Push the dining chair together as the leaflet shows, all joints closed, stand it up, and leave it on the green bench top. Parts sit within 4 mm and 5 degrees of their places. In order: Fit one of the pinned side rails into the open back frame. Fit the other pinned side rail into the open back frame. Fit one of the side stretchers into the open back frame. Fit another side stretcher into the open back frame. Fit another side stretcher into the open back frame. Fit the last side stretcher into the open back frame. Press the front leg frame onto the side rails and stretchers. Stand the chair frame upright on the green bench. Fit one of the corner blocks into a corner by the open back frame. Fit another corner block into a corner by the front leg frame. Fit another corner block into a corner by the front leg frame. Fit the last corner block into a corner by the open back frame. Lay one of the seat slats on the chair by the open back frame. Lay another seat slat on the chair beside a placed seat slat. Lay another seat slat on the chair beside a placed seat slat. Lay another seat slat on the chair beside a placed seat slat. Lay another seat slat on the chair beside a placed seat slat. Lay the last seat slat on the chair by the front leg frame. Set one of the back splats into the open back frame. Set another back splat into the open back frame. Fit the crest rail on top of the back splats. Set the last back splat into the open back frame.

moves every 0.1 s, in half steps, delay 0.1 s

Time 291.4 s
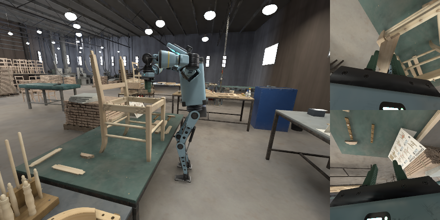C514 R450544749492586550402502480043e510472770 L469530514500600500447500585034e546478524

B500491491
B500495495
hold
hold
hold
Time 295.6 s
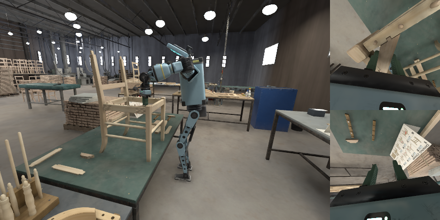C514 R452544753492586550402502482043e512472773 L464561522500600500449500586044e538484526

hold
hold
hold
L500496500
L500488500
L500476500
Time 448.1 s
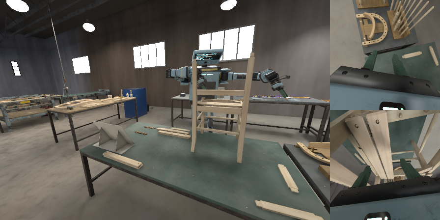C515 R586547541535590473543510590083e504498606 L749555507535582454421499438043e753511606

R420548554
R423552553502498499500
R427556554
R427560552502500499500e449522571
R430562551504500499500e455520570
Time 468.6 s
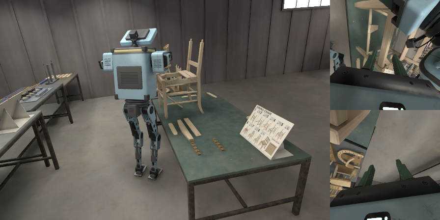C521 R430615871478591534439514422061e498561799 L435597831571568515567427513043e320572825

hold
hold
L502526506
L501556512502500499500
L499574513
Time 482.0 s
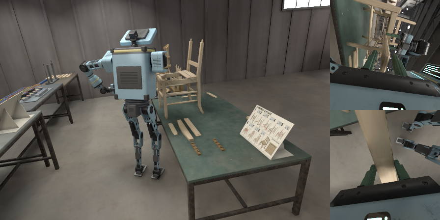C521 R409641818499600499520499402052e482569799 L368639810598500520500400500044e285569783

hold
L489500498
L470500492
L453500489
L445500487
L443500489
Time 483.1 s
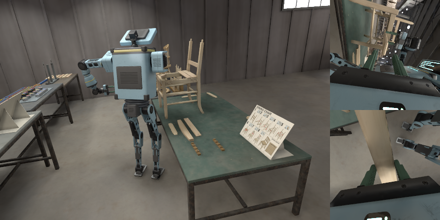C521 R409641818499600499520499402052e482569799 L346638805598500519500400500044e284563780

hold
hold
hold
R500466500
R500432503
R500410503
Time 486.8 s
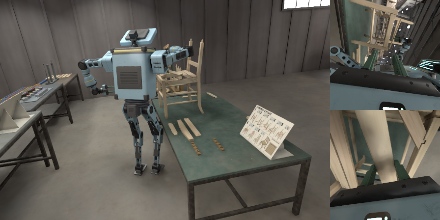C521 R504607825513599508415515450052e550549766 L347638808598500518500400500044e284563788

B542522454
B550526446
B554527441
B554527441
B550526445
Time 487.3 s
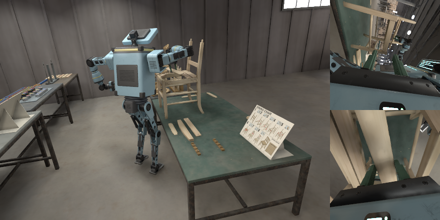C521 R516607837514599505407515467052e550549769 L358639849600500499500400500044e295563843

B543522453
B534517463
B521511476
B508505490
hold
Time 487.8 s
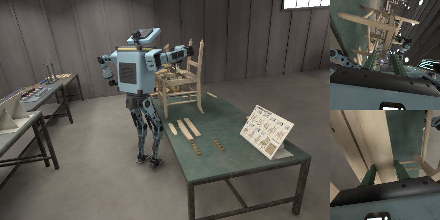C521 R527608844514599503403515480052e551549771 L373639878599500485500400500044e306563875

hold
hold
hold
hold
hold
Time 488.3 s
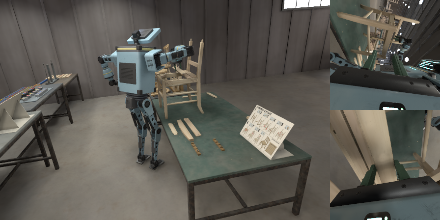C521 R527608843515599503403515480052e551549771 L372639877599500485500400500044e306563874

hold
hold
hold
R503510498500502500500
R508520494
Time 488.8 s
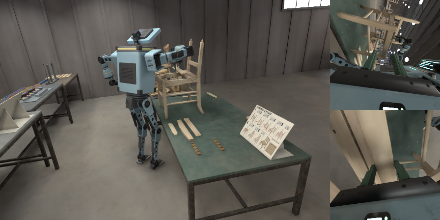C521 R527608843515599503403515480052e551550771 L372639877599500485500400500044e306563875

R507530495500502500500
R502530499
R500520500
hold
hold
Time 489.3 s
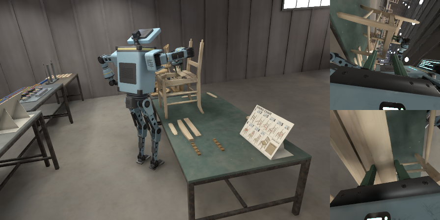C521 R528614842515599503403515481052e552553771 L372639877599500485500400500044e306563875

hold
R500500500
R500502497
R499504496497500500500
R499508496
R499508498
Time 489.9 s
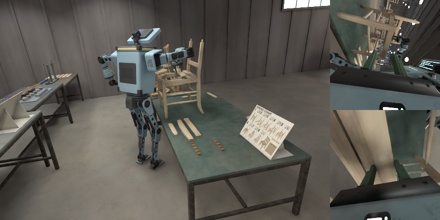C521 R528615841515599502403515481052e552553771 L372639877599500485500400500044e306563875

R499510498
R500508500
R500508500
R500508500
R500508500
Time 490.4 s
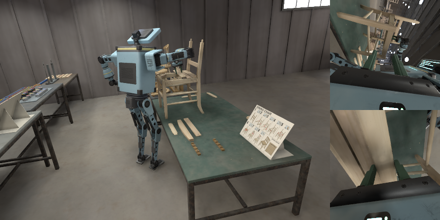C521 R528618841515599502403515481052e552554771 L372639877599500485500400500044e306563875

R500506500
R500504500
R500504500
R500506500
R500508500
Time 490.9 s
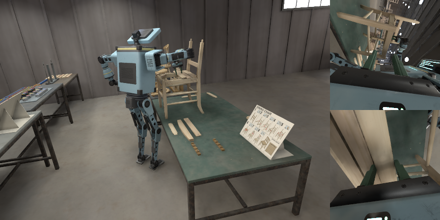C521 R528620841515599502403515481052e552555771 L372639877599500485500400500044e306563875

hold
hold
hold
R500500500500500500510
R500500500500500500509
hold
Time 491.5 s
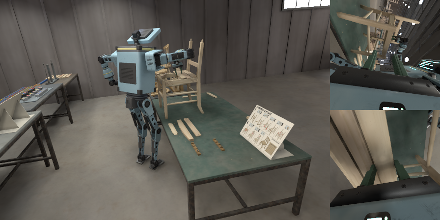C521 R528620841515599502403515481062e552556771 L372639877599500485500400500044e306563875

hold
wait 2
R500490500
R500472500
R500468500
R499482498
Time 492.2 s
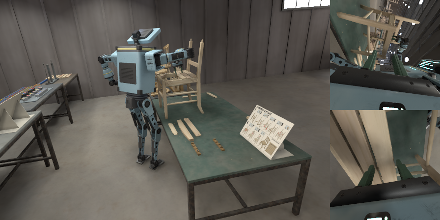C521 R528616841515599502403515481061e552554771 L372639877599500485500400500044e306563875

R500496500
hold
hold
R500474500e497482500
R498448497500500500522e498468497
R491432487498500501500
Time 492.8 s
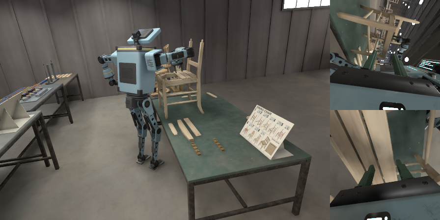C521 R528610841515599502403515481061e551550770 L372639877599500485500400500044e306563874

R483434468495500503500
R481436445492498506500
R482446422487496506500
R491466404486496508500
R503488396486496508500
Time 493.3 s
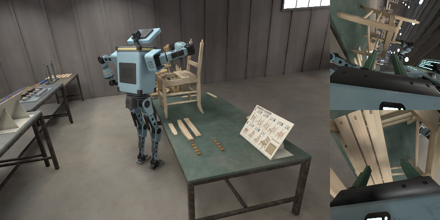C521 R524595825510599494403509478083e553545759 L372639877599500485500400500044e306563875

R517510393486498508500e510512413
R526528398486498505500e506520408
R532542402488498504500e502530406
R533550408490498502500e498536406
R536560411490500502500e492540413
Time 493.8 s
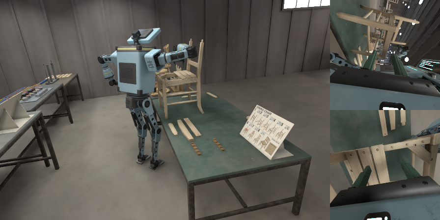C521 R530603798506598484403502475083e554551735 L372639877599500485500400500044e306563875

R536560416492500503500e485538413
R537564420492500503500e480532419
R536570423491498501500
R537572428493498500500
R535574429494500499500
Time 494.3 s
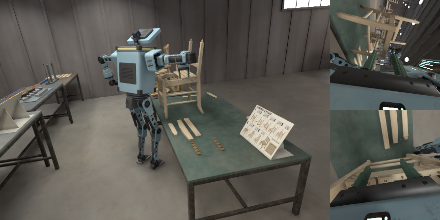C521 R540621777504597477403498474083e548560713 L372639877599500485500400500044e306563875

R535576429494502499500
R533578433494500499500
R530582435494500499500
R530582438494500499500
R527584437494500499500
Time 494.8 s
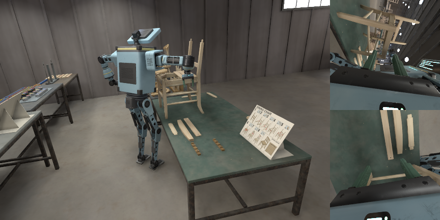C521 R548642758504596472403497475083e542564701 L372639877599500485500400500044e306563875

R525588438496500498500
R520588442496502498500
R519590443496502498500
R515592445496502498500
R511594446495502496500
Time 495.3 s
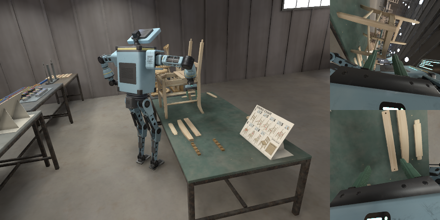C521 R553666742505594467403497477083e541566701 L372639877599500485500400500044e306563875

R504594451
R498594452498502497500
R493594456497502495500
R488592459495502496500
R480586465496502498500
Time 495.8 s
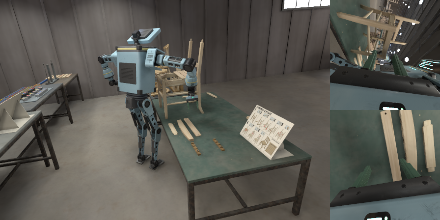C521 R553692729507593463402499478083e546575710 L372639877599500485500400500044e306563875

R474584470498502497500e503554532
R471574476
R469564480499502498500
R481536491
hold
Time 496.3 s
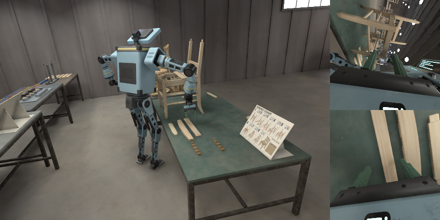C521 R546710723508592461402500480083e546587718 L372639877599500485500400500044e306563875

R501500502
hold
R500504500
R501520494
R501538487
R501548484
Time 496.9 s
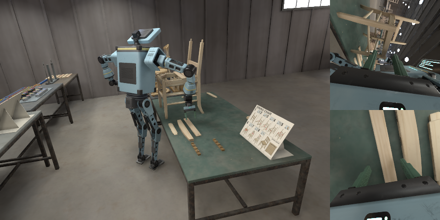C521 R546713723508592462402500480083e546590720 L372639877599500485500400500044e306563875

R502550486
R502546489
R501542492
R501536492
R501530494
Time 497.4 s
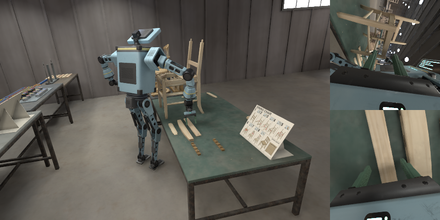C521 R546725719508592462402500480083e543600725 L372639877599500485500400500044e306563875

R500516497
hold
hold
R500500500498500501460
R500500500498500501460
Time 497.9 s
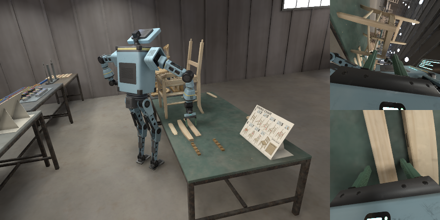C521 R546728719508592461402500480082e542602726 L372639877599500485500400500044e306563875

R501500502500498500460
R500500500500498500460
R500500500500500500460
R500500500500500500490
R500500500500500500490
R500500500500500500490
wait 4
R500478500
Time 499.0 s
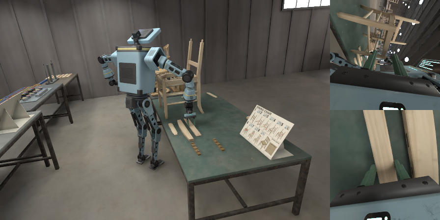C521 R546728719508592461402500479052e542602726 L372639877599500485500400500044e306563875

R500454500
R500434497e519440467
R499422498501500502500
R502410499502498506500
R505402497504494509500
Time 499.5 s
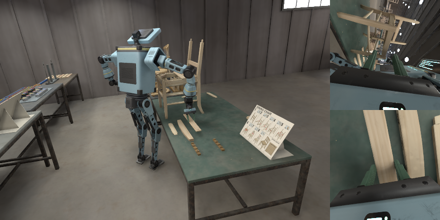C521 R547710719507592462402498478052e546586716 L372639877599500485500400500044e306563875

R504398495506488513500
R502396496507486517500
R500398500509486520500
R498400501509486520500
R493396505509484520500
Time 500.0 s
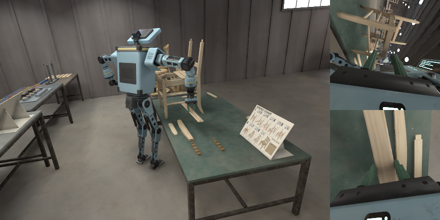C521 R547683718496595470407486466052e538565695 L372639877599500485500400500044e306563875

R490392507508482521500e444454437
R486390512509484520500e444458444
R481392515509486520500e449464455
R478394518509486520500e453472464
R477396523508486519500e458480471
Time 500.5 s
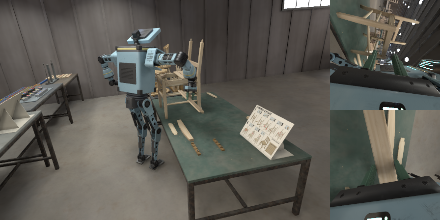C521 R543653722482596477417473451052e523554681 L372639877599500485500400500044e306563874

R475396527507486517500e465484478
R470396531507488517500e473488482
R466400536508490514500e479492488
R464402542506492513500e487498492
R461408545505492511500e500502500
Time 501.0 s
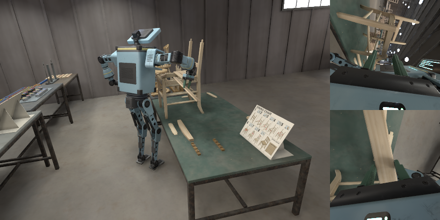C521 R534626731471594481427466441052e515551676 L372639877599500485500400500044e306563875

R460410550504494509500e511506505
R457412557503496508500e522510511
R453420562503498505500e534514525
R452424568e546516531
R453430572
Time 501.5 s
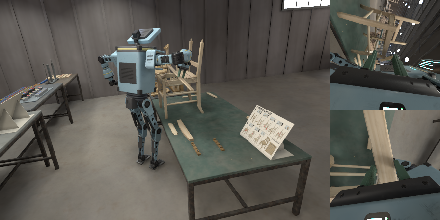C521 R523603746468593484431465437052e522553680 L372639877599500485500400500044e306563875

R454436577502502499500
R455444578500506497500
R456452580498508494500
R460460579498508490500
R464468581496508488500
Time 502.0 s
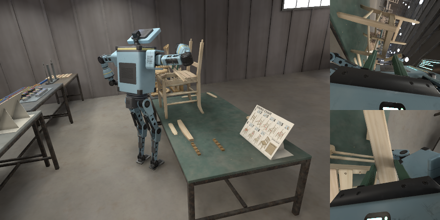C521 R511589767473595484426469440052e543559704 L372639877599500485500400500044e306563874

R465474583497512485500e566510642
R469482588495516482500e549498654
R472488596494518477500e534482657
R477496599492518474500e515458651
R483504598490520472500e499440630
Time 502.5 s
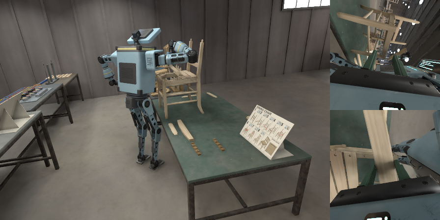C521 R504585791489597480414481453052e555556745 L372639877599500485500400500044e306563875

R490512590492522471500e485434611
R497516583491522470500e476436598
R505522577491522470500e469440588
R510526574491520470500e464442581
R517534576489520471500e455442583
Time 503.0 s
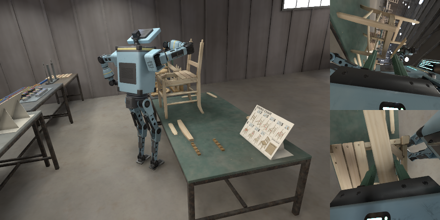C521 R503590813512595470404503472052e549539772 L372639877599500485500400500044e306563875

R521540583490520472500e447442581
R527546584496512483500e453468569
R533556582500504493500e471508557
R537560574e485534545
R535560564e490540539
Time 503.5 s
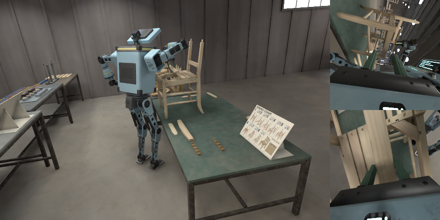C521 R511603834521591464403515481052e539535790 L372639877599500485500400500044e306563874

R522558538e496536525
R509556513e502530513
R502530499
R499512498
hold
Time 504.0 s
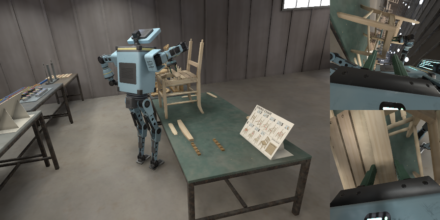C521 R513613839521591465403515481052e538541794 L372639877599500485500400500044e306563875

R500500500
hold
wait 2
R502500499
hold
hold
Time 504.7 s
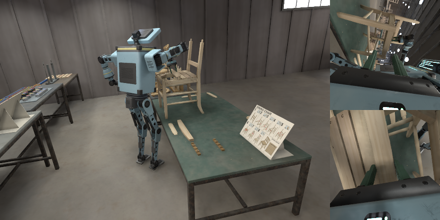C521 R514613839521591465403515481052e538541794 L372639877599500485500400500044e306563875

hold
R500500500
R500506500497500500500
R500510497
R499510498
R500508500
R500510500
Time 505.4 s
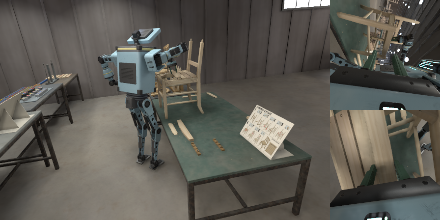C521 R514616839521591464403515481052e538543794 L372639877599500485500400500044e306563875

R500510500
R500508500
R500506500
R500506500
R500508500
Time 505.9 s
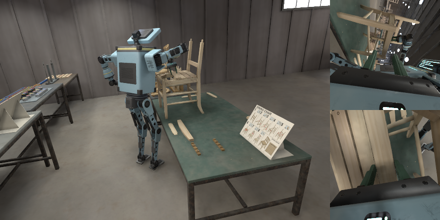C521 R514618839521591464403515481052e538544795 L372639877599500485500400500044e306563875

R500508500
R500506500
R500502500
hold
hold
hold
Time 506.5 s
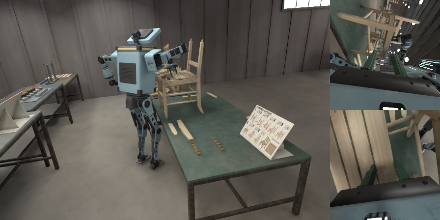C521 R514620839521591464403515481052e538545795 L372639877599500485500400500044e306563875

R500500500500500500510
R500500500500500500509
hold
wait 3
R500490500
R500472500
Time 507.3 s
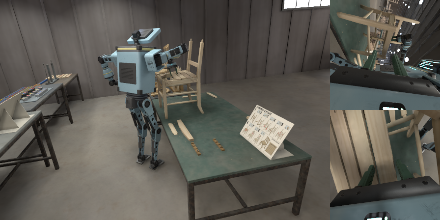C521 R514619839521591464403515481061e538545795 L372639877599500485500400500044e306563875

R500468500
R500482500
hold
hold
R500474500
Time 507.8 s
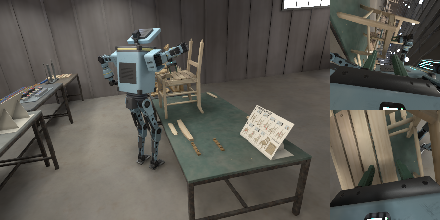C521 R514615839521591464403515481061e538543794 L372639877599500485500400500044e306563875

R503448498500500500522
R514436485e505462472
R527440469500498500500e515462458
R541444457499490498500e520466445
R548454449498482497500e520462437
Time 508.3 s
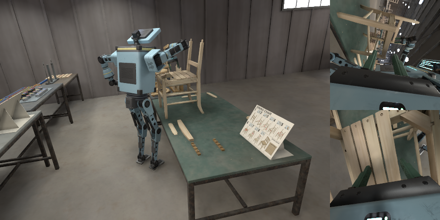C521 R519600833523591464404515477083e541535785 L372639877599500485500400500044e306563875

R547458452500472493500e511452436
R546468453499466491500e512466440
R543468460499464491500
R541472464497464492500
R541474464497462492500
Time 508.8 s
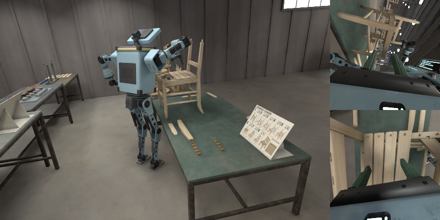C521 R531591821538588473416521450083e545527769 L372639877599500485500400500044e306563875

R541474464499462491500
R542476463499462491500
R543476460498464490500
R545478459498464490500e508504421
R546478461498464490500
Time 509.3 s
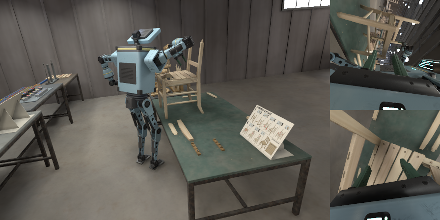C521 R542584811552584488440526424083e548528749 L372639877599500485500400500044e306563875

R546480458496464491500
R548484457495464489500
R549484456496462488500
R549486456496462488500
R551488454495466489500
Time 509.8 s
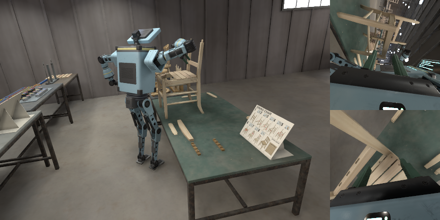C521 R555580799561579505473527408083e549538724 L372639877599500485500400500044e306563874

R553490453495468489500
R554494455495468489500
R554496455495470489500
R556500454494472487500
R559502451492472489500
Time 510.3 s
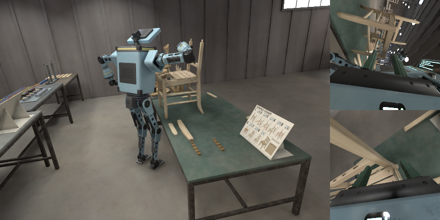C521 R570578787565573519502524403083e542558702 L372639877599500485500400500044e306563874

R562510449490474490500
R568516447490476490500e458572454
R575528447486480490500e463562465
R583538447484486491500
R584550453481496494500
